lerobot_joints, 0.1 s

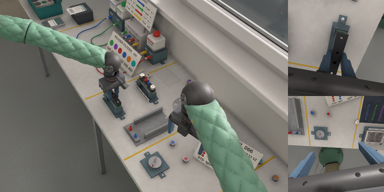R joints 122 55 -100 114 -67 97 -121, 656 -260 295, 0 0 -100, 0 -100 0, 110. L joints 118 41 -123 106 106 -71 130, 767 196 75, 0 0 -100, -96 29 -1, 24. Torso joints 506. Camera 154 -476 1072, 53 42 -74, 66 -75 4
{"right_j1.pos": 121.7, "right_j2.pos": 55.0, "right_j3.pos": -99.8, "right_j4.pos": 114.2, "right_j5.pos": -67.3, "right_j6.pos": 97.4, "right_j7.pos": -120.9, "right_grip.pos": 100, "left_j1.pos": 117.5, "left_j2.pos": 41.0, "left_j3.pos": -122.9, "left_j4.pos": 105.7, "left_j5.pos": 106.2, "left_j6.pos": -71.1, "left_j7.pos": 129.7, "left_grip.pos": 22, "t1.pos": 506.4}

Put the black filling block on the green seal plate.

{"right_j1.pos": 121.7, "right_j2.pos": 55.0, "right_j3.pos": -99.8, "right_j4.pos": 114.2, "right_j5.pos": -67.2, "right_j6.pos": 97.4, "right_j7.pos": -120.9, "right_grip.pos": 100, "left_j1.pos": 117.7, "left_j2.pos": 40.7, "left_j3.pos": -123.7, "left_j4.pos": 105.8, "left_j5.pos": 106.3, "left_j6.pos": -70.2, "left_j7.pos": 129.7, "left_grip.pos": 0, "t1.pos": 506.0}
